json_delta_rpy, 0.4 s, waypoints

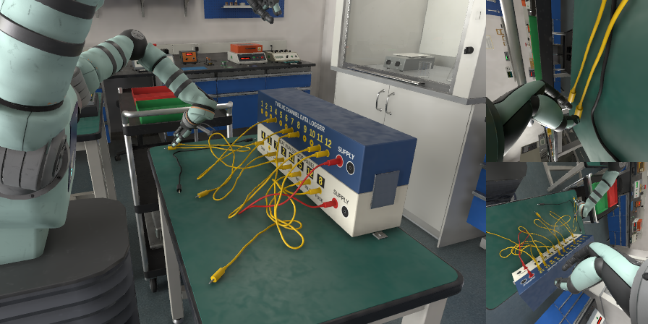R 503 -98 452, 45 -38 -80, 0 90 -43, 9, tips 13 24 104, 13 54 105, 5 37 63. L 388 469 25, -64 9 -76, -17 -99 3, 7, tips 13 -25 104, 13 -54 106, 6 -36 62. Base. Camera 218 -733 458, 31 87 -39, 94 -34 -1

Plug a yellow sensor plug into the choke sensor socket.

{"right": {"position": {"x": 0.1, "y": -0.1, "z": -0.1}, "thumb": {"thumb_x": 0.1, "thumb_y": 0.1, "thumb_z": 0.0}, "index": {"index_x": -0.9, "index_y": 1.0, "index_z": 0.1}, "middle": {"middle_x": -0.1, "middle_y": 0.0, "middle_z": 0.1}}, "left": {"position": {"x": -0.2, "y": -0.5, "z": -14.7}, "thumb": {"thumb_x": -0.2, "thumb_y": 0.2, "thumb_z": 0.0}, "index": {"index_x": 0.0, "index_y": 0.1, "index_z": 0.0}, "middle": {"middle_x": 0.0, "middle_y": 0.0, "middle_z": 0.1}}}
